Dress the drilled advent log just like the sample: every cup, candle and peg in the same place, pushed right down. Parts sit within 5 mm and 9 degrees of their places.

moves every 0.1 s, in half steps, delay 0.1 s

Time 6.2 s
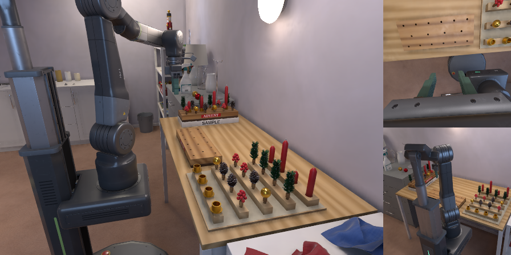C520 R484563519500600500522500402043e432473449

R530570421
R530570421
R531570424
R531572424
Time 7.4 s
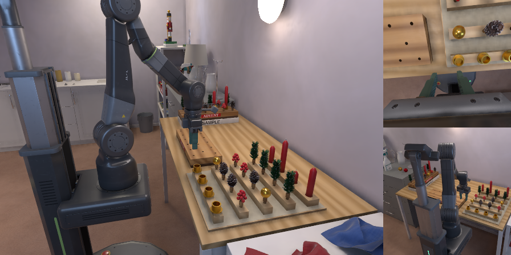C520 R503608471500600500522500402043e450475458

R518544460
R512534477
R505526489
R499514497
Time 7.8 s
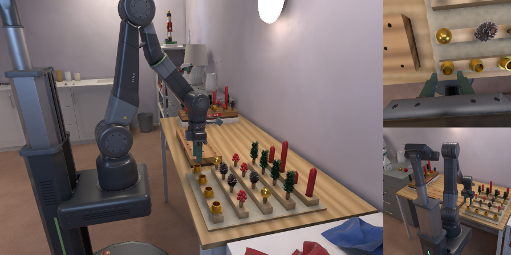C520 R506616465500600500522500402043e459478460

R498504499
hold
hold
R498514499500498500497
R497528501
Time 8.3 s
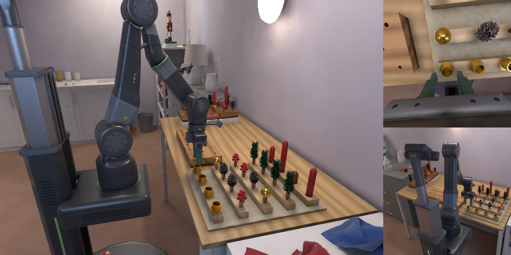C520 R506617465500600500522500402043e461478461

R497538501500500500500
R500540500
R500532500500500500497
R498520499
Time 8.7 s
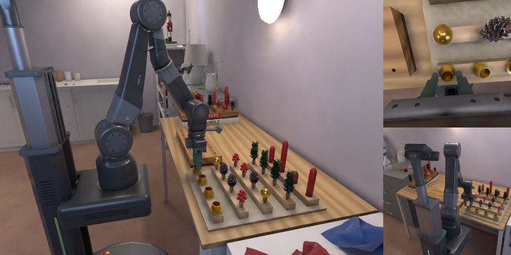C520 R506625465500600500522500403037e469482465

R498510499501500498497
hold
R498500499500500500497
hold
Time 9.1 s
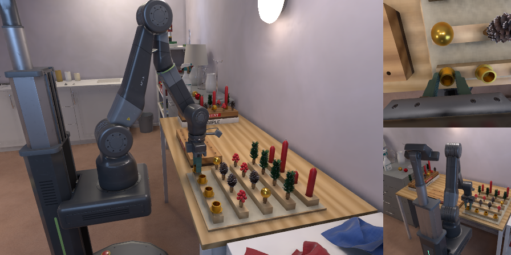C520 R506627465500600500522500403031e470483466

R500498500500500500497
hold
R498498499500500500497
R498500499
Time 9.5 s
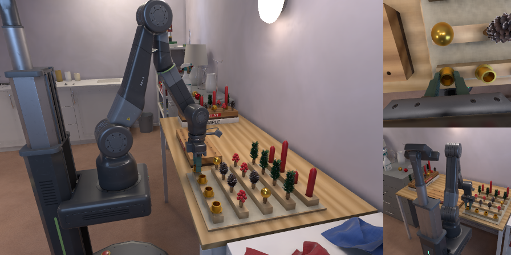C520 R506627465500600500522500403029e470483466

R498500499
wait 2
R498484499
R498468499
R498450499
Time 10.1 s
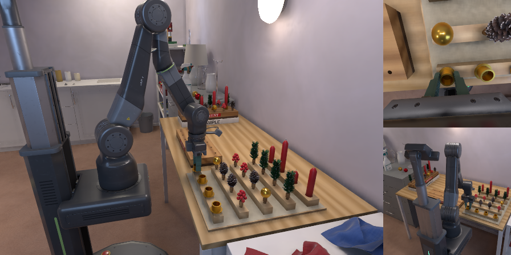C520 R505624465500600500522500403029e467481464

R499440502
R497434519
R496436543
R494450571
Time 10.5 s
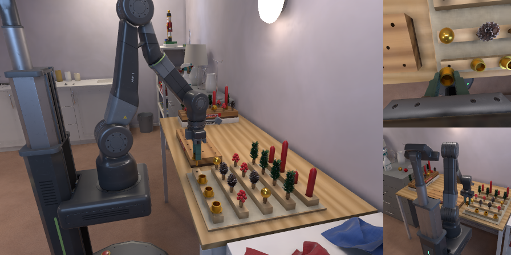C520 R505611470500600500522500403029e453476459

R495468591
R494486602
R494496606
R494500606
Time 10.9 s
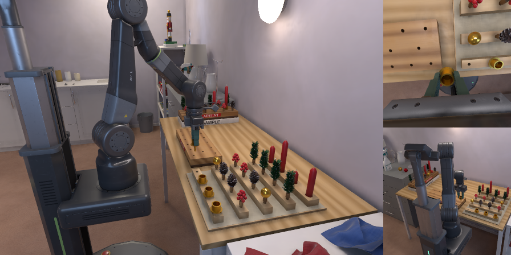C520 R504606491500600499522499403029e451476465

R494500606
R494500606
R495500605
R493500604
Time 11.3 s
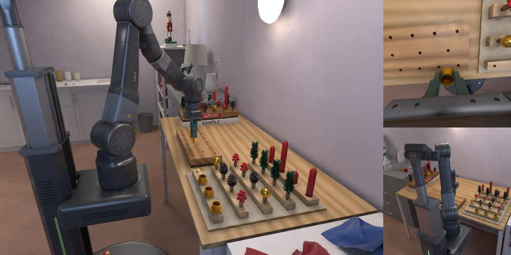C520 R502606513500600499522499403029e453479475

R493500604
R493498604
R493498604
R493498604
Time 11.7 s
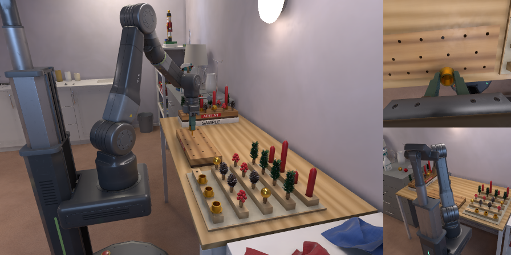C520 R501606536500600499522499403029e454484487

R493498604
R493498604
R494500602
R494508593
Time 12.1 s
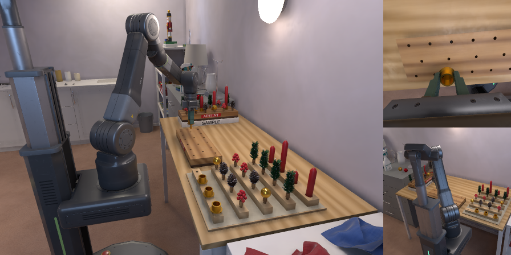C520 R500606559500600499522499403029e455491500

R495518580
R496530561
R496536543
R497534523
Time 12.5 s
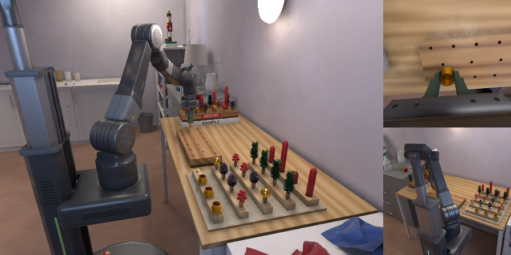C520 R499612573500600499522499403029e456499511

R498524508
R500512500
hold
hold
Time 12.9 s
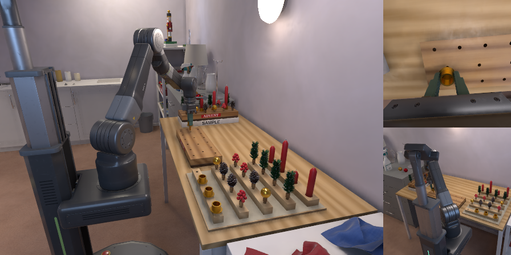C520 R499616574500600500522500403029e457501514

hold
hold
hold
R499496497
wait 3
R502506496
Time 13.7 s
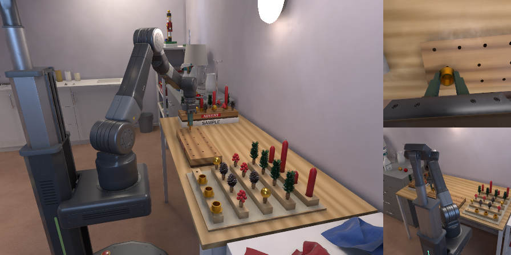C520 R499616574500600500522500403029e457501513

R502514496
R502520496
R499522497
R499528497
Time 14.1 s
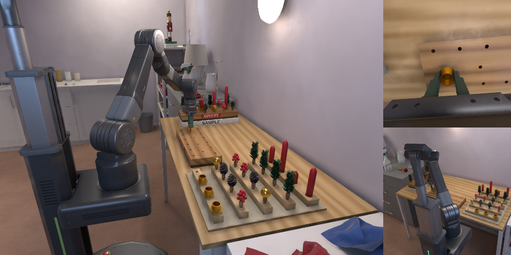C520 R499620574500600500522500403029e458503515

R498530499
R499526497
R499520497
R499510497
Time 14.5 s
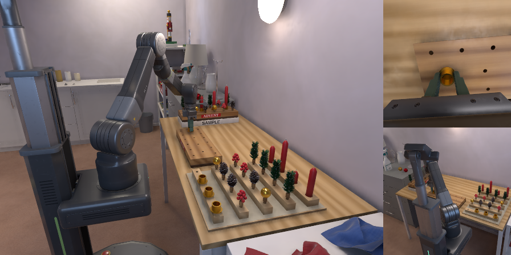C520 R499626574500600500522500403029e459505518

hold
hold
R498500499502500501513
R498498499
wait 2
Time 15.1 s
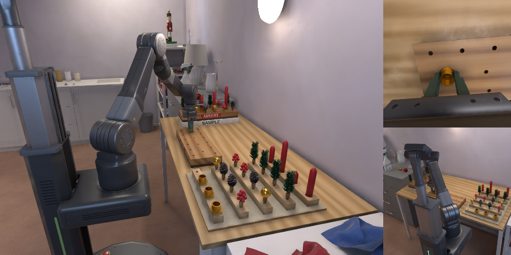C520 R499626574500600500522500403042e459505518

R499496497
hold
hold
hold
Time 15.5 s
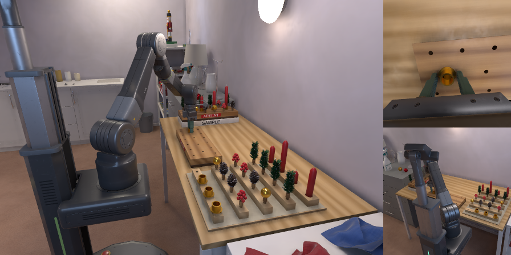C520 R499626574500600500522500403042e459505517

R499484497
R499466497
R499450493
R502442483
R503442459
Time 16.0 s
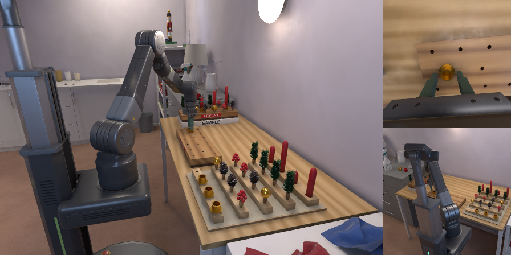C520 R499618573500600501522501403042e458500513

R505450433
R505468409
R508484394
R508494390
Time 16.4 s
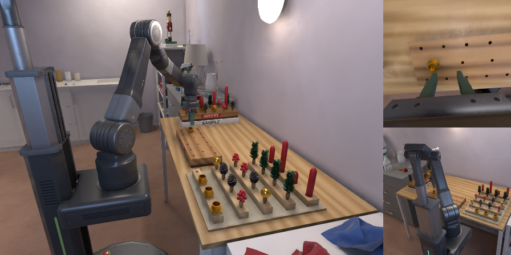C520 R500610558500600501522501403042e456491499

R508498390
R508500390
R508500390
R509500388
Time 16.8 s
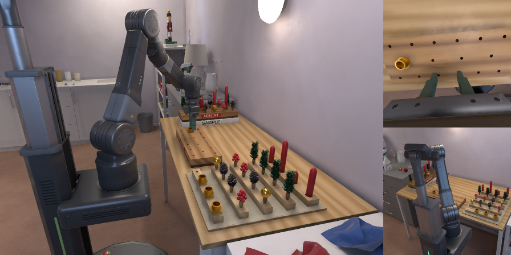C520 R503609535500600501522501403042e456484487

R509498388
R508498390
R508498390
R508500390
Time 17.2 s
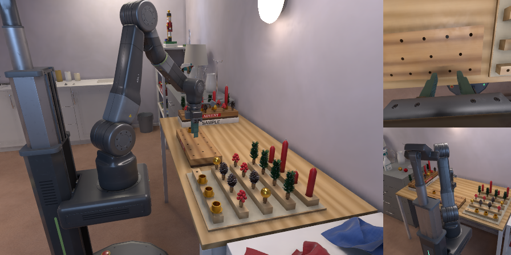C520 R504609511499600501522501403042e455480475

R508500390
R510500391
R510500391
R510500391
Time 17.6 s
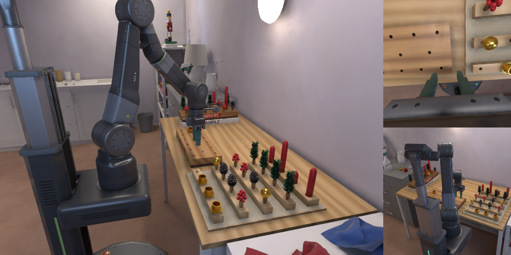C520 R506610488499600501522501403042e454477464

R511498389
R509500388
R509502393
R507510401
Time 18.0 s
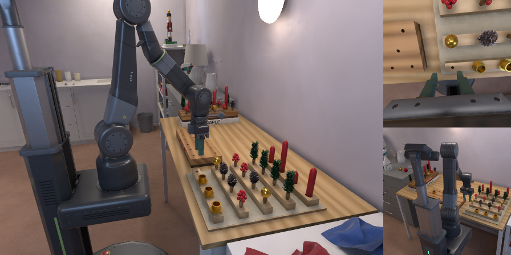C520 R508610464500600501522501403042e455476456

R508520412
R507530432
R505538453
R504536473
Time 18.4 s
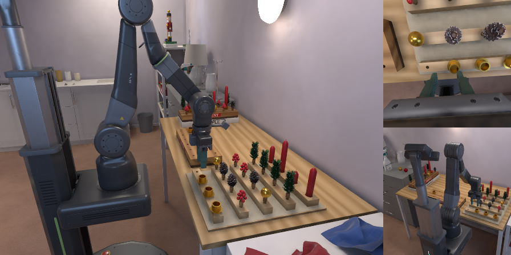C520 R510616446499600501522501403042e462478453

R502528487
R500514496
R498504499498500499500
hold
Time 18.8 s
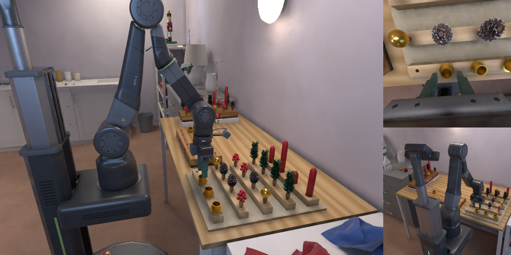C520 R510620445500600501522501403042e467480453

hold
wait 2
R499500502
hold
R499500502
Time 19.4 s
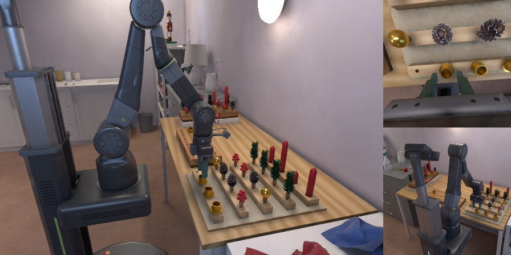C520 R510620445500600500522500403042e467480453

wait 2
R500500500
R500504500500500500497
R500514500
R497522501
R497528501500500500497
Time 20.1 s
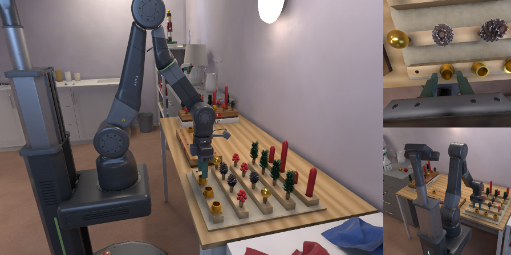C520 R510622445500600500522500403039e470481454

R500526500
R500520500500500500497
R498510499
R498502499500500500497
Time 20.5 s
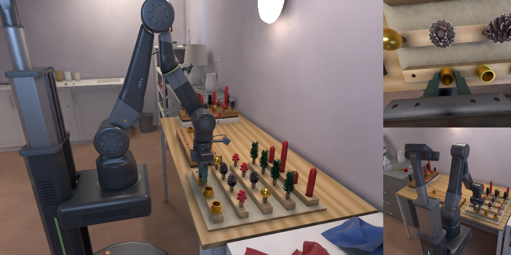C520 R510627445500600500522500403033e475483455

hold
R500500500501502498497
hold
R497500501500500500500
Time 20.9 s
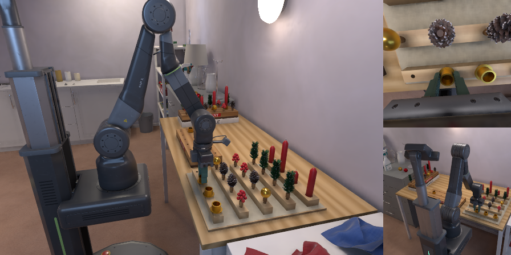C520 R510627445500600500522500402029e475483455

hold
hold
R498486499
R498470499
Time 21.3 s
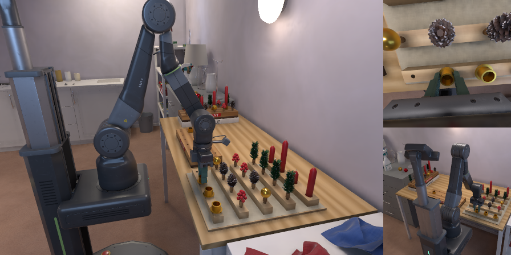C520 R510627445500600500522500402029e474483455

R500452500
R498440504
R497432519
R497434541
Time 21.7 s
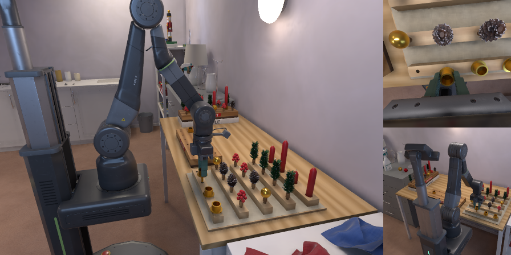C520 R510616446500600500522500402029e460477452

R496450570
R495468589
R495484600
R493494604
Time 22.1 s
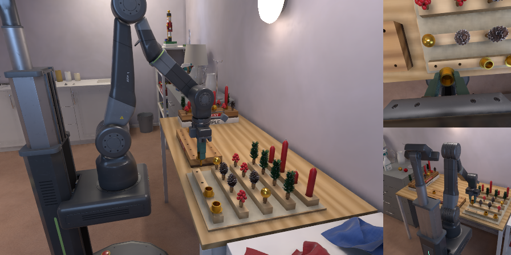C520 R509606461500600500522500402029e452475456

R493500604
R495500605
R495500605
R494502606
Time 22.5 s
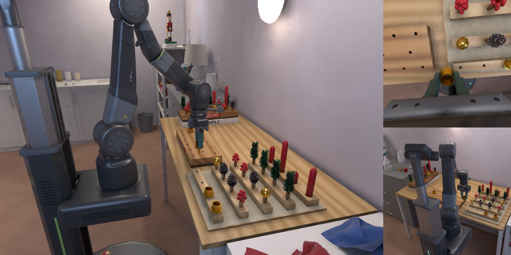C520 R508606484500600500522500402029e452477464

R494502606
R495500605
R495500603
R495500605
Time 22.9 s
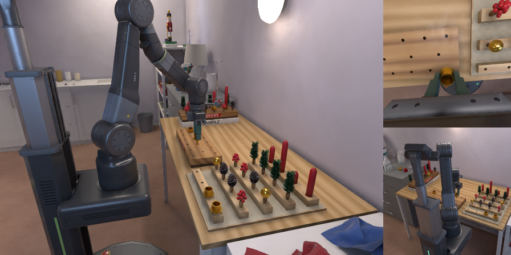C520 R507606506500600500522500402029e454479474

R493500604
R493498604
R494500602
R495502600
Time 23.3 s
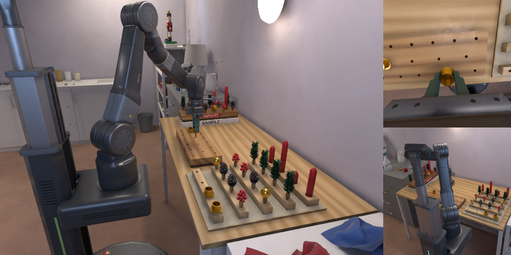C520 R506606529500600500522500402029e456484486

R495510591
R495520580
R496530561
R497536541
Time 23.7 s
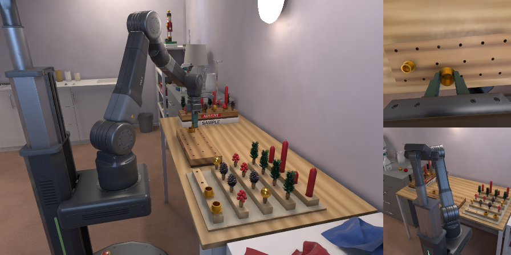C520 R505609548500600500522500402029e458490498

R498532521
R498524508
R499512502
hold
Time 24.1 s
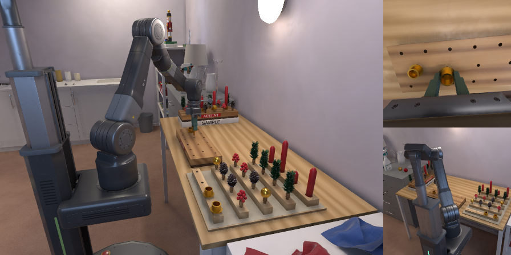C520 R504616552500600500522500402029e460493502

hold
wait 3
R499496497
hold
R498498495
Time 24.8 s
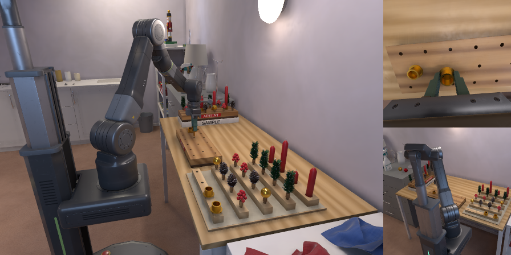C520 R504616552500600500522500402029e460493502

hold
R499498497
hold
R500504500
R498512499
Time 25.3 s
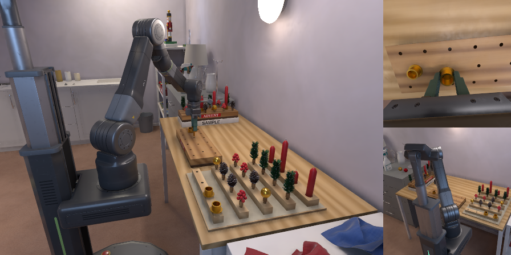C520 R504616552500600500522500402029e460493502

R498518499
R498520499
R499526497
R499532497
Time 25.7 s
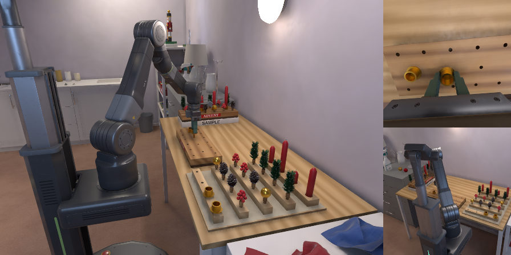C520 R504620552500600500522500402029e461496505

R499530497
R499520497
R499508497
hold
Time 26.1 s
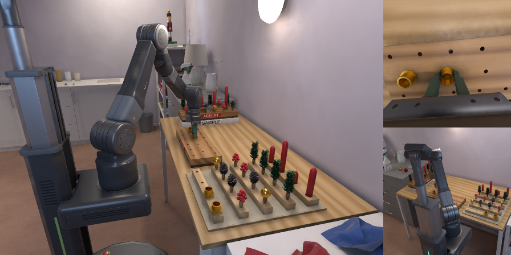C520 R504626552500600500522500402029e462498507

hold
R499500497500500500513
R499498497
hold
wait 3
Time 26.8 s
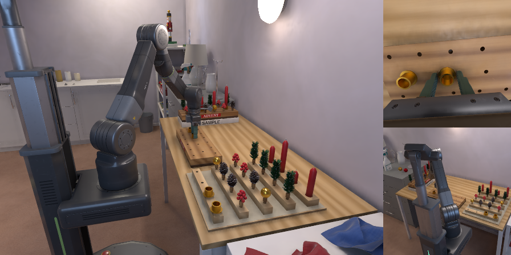C520 R504626552500600500522500402042e462498507

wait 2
R498484499
R499466497
R499450493
R502442483
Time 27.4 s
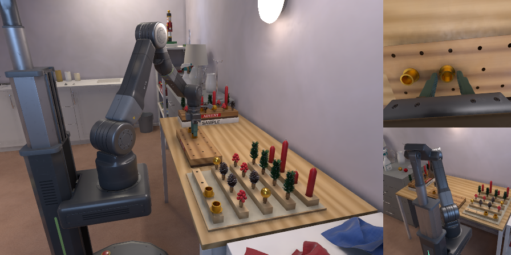C520 R504620552500600500522500402042e461495503

R503444459
R505452433
R506468411
R506484398
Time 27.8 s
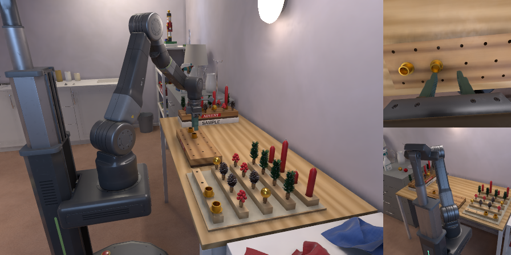C520 R505610539500600500522500402042e458487492

R507494392
R508498390
R508500390
R508500390
